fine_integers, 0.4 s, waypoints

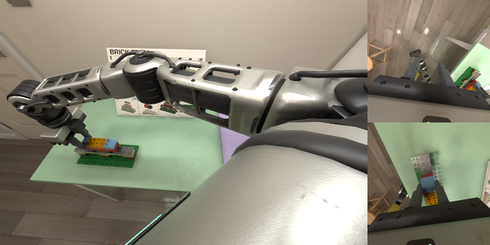R 504 88 108, 0 0 -100, 75 -66 0, 30. L 279 400 246, 0 0 -100, 88 -48 0, 46. Base. Head -37 53. Camera 99 -45 535, 48 -37 -80, -60 -80 0
50405,8848,10833,28599,12927,62,3029,27887,40003,24556,27032,15989,65,4629,0,0,0,-6495,9203

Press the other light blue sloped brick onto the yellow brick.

50407,8859,10724,28599,12927,59,4629,27909,40024,24582,27029,15989,69,4629,-17,-2,2,-6488,9203
